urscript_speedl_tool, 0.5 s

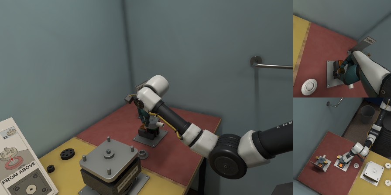R -40 414 676, 0 100 0, -42 0 91, 7, tips 13 31 124, 15 61 125, 7 44 65, -10 41 58, -21 41 52. Base. Camera 526, -3 40 92, 100 7 0

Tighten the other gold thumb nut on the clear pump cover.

speedl(in_tool([-0.002, -0.001, -0.001, 0.00, 0.00, 0.00]), a=5)
rq_move(207)
set_thumb([-0.015, -0.076, 0.025])
set_index([-0.013, 0.075, 0.027])
set_middle([0.000, 0.000, 0.006])
set_ring([0.000, -0.002, 0.005])
set_little([-0.001, -0.002, 0.003])
set_base([0.000, 0.000, -0.002])
